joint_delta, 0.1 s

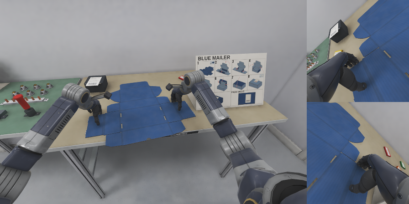R joints 35 62 -43 67 37 -83 9, 645 -302 878, -8 0 -100, 100 -1 -8, 70, tips 15 4 124, 21 90 125, 4 90 126, -12 90 122, -28 92 108. L joints 21 69 -58 68 39 -82 34, 648 133 878, -9 0 -100, -100 0 9, 70, tips 15 -4 124, 21 -90 125, 4 -90 125, -12 -90 122, -28 -92 108. Torso joints 487. Base. Camera 117 -23 1360, 76 -20 -62, -26 -97 0

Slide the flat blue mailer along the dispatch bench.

R507473489567479465542499t500500500i500499500m500499500r500500500l500499501 L537484501538506487480499t500500500i500501500m500501500r500499500l500501501 B500500500
